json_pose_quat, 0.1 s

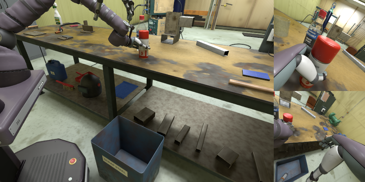R 561 62 1144, 0 0 -100, 100 0 0, 114, tips 15 -24 137, 21 109 141, 4 109 141, -13 110 136, -28 111 118. L 801 350 925, 88 -8 -46, -9 -100 0, 30, tips 17 -16 138, 20 -58 139, 5 -64 141, -13 -74 136, -28 -75 121. Camera 512 -618 1228, 18 82 -55, 98 -22 1
{"right": {"position": [0.561, 0.062, 1.144], "rotation": [0.000, -0.707, -0.707, 0.001], "gripper": 0.114, "thumb": [0.015, -0.024, 0.137], "index": [0.021, 0.109, 0.141], "middle": [0.004, 0.109, 0.141], "ring": [-0.013, 0.110, 0.136], "little": [-0.028, 0.111, 0.118]}, "left": {"position": [0.801, 0.350, 0.925], "rotation": [0.022, 0.854, -0.038, 0.519], "gripper": 0.030, "thumb": [0.017, -0.016, 0.138], "index": [0.020, -0.058, 0.139], "middle": [0.005, -0.064, 0.141], "ring": [-0.013, -0.074, 0.136], "little": [-0.028, -0.075, 0.121]}}

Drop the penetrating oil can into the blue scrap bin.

{"left": {"position": [0.791, 0.338, 0.952], "rotation": [0.024, 0.854, -0.041, 0.518], "gripper": 0.010, "thumb": [0.015, -0.041, 0.134], "index": [0.019, -0.044, 0.134], "middle": [0.005, -0.052, 0.136], "ring": [-0.013, -0.072, 0.135], "little": [-0.027, -0.071, 0.121]}}
